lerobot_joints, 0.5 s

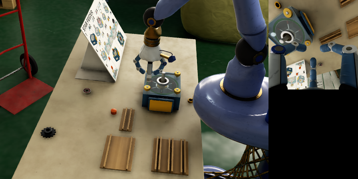R joints -33 16 -25 125 9 41 -42, 413 69 174, 0 -1 -100, 72 69 0, 39, tips 0 -28 133, 24 14 132, -24 14 133. Torso joints 591. Base. Camera 153 1172 980, 22 -76 -61, -95 -31 4
{"j1.pos": -33.2, "j2.pos": 15.8, "j3.pos": -24.7, "j4.pos": 124.9, "j5.pos": 9.5, "j6.pos": 40.9, "j7.pos": -41.6, "grip.pos": 28, "thumb_x.pos": 0.0, "thumb_y.pos": -27.8, "thumb_z.pos": 132.9, "index_x.pos": 24.0, "index_y.pos": 13.7, "index_z.pos": 132.1, "middle_x.pos": -23.9, "middle_y.pos": 13.6, "middle_z.pos": 132.5, "t1.pos": 591.2, "forward.pos": 0.0, "left.pos": 0.0, "turn_left.pos": 0.0}

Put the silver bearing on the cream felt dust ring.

{"j1.pos": -33.2, "j2.pos": 15.7, "j3.pos": -24.8, "j4.pos": 125.0, "j5.pos": 9.5, "j6.pos": 40.9, "j7.pos": -41.7, "grip.pos": 28, "thumb_x.pos": 0.0, "thumb_y.pos": -27.7, "thumb_z.pos": 132.9, "index_x.pos": 23.4, "index_y.pos": 14.3, "index_z.pos": 132.1, "middle_x.pos": -24.0, "middle_y.pos": 13.7, "middle_z.pos": 132.4, "t1.pos": 591.2, "forward.pos": 3.4, "left.pos": 9.9, "turn_left.pos": 0.0}
